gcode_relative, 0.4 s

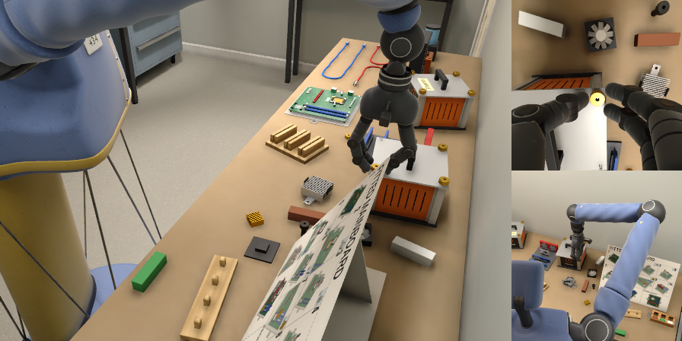R 759 -206 137, 0 0 -100, -89 45 0, 19, tips 0 -22 176, 15 20 178, -15 20 178. Base. Camera 463 -979 662, 4 82 -57, 100 -4 1

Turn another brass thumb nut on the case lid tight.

G91 G1 X0.3 Y1.3 Z0.3 A-0.1 B-0.2 C42.6 S19.4
